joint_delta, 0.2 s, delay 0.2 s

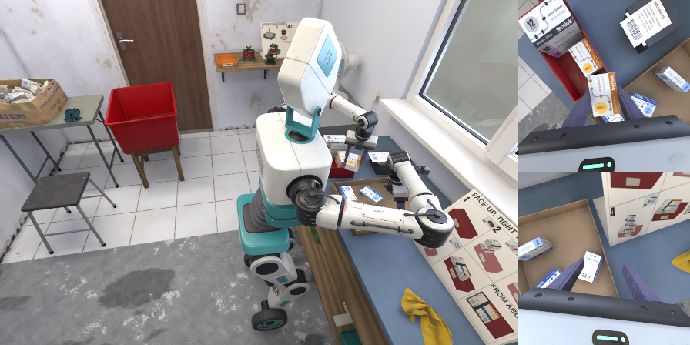R joints 96 29 -96 107 -106 90 104, 498 -125 124, 32 -15 -93, -44 -90 -1, 92. L joints 90 40 -84 113 -96 102 131, 429 186 135, 9 16 -98, 86 -52 0, 59. Torso joints 335. Base. Camera -185 -707 955, 12 72 -68, 99 -15 1

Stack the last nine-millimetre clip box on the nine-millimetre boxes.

R489406500400479442372507 L507597515464512523533490 T499
